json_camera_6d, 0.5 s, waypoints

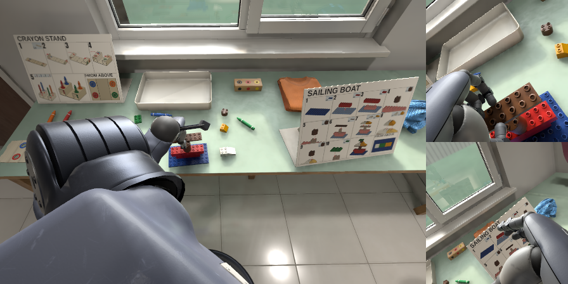R 369 -28 289, -53 -23 81, 77 -54 34, 96, tips 15 -12 123, 21 106 124, 4 106 125, -13 107 122, -28 104 102. L -107 -11 740, 7 55 83, 12 82 -56, 16, tips 18 -25 107, 18 -67 108, 6 -45 62, -10 -43 56, -22 -42 51. Base. Head 49 54. Camera 1454, 0 -58 -81
{"right": {"position": [0.369, -0.028, 0.289], "rotation": [-0.361, -0.807, -0.467, 0.767, -0.542, 0.345], "gripper": 0.096, "thumb": [0.015, -0.012, 0.123], "index": [0.021, 0.106, 0.124], "middle": [0.004, 0.106, 0.125], "ring": [-0.013, 0.107, 0.122], "little": [-0.028, 0.104, 0.102]}, "left": {"position": [-0.107, -0.011, 0.740], "rotation": [0.990, -0.141, 0.011, 0.123, 0.821, -0.558], "gripper": 0.016, "thumb": [0.018, -0.025, 0.107], "index": [0.018, -0.067, 0.108], "middle": [0.006, -0.045, 0.062], "ring": [-0.010, -0.043, 0.056], "little": [-0.022, -0.042, 0.051]}, "base": [0.000, 0.000, 0.000], "head": [0.849, 0.951]}

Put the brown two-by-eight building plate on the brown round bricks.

{"right": {"position": [0.368, -0.028, 0.288], "rotation": [-0.361, -0.807, -0.467, 0.766, -0.542, 0.345], "gripper": 0.096, "thumb": [0.015, -0.012, 0.123], "index": [0.021, 0.106, 0.124], "middle": [0.004, 0.106, 0.125], "ring": [-0.013, 0.107, 0.122], "little": [-0.028, 0.104, 0.102]}, "left": {"position": [-0.101, 0.003, 0.754], "rotation": [0.990, -0.139, 0.006, 0.118, 0.816, -0.566], "gripper": 0.001, "thumb": [0.017, -0.031, 0.104], "index": [0.019, -0.057, 0.104], "middle": [0.006, -0.045, 0.062], "ring": [-0.010, -0.043, 0.056], "little": [-0.021, -0.041, 0.051]}, "base": [0.000, 0.000, 0.000], "head": [0.849, 0.951]}
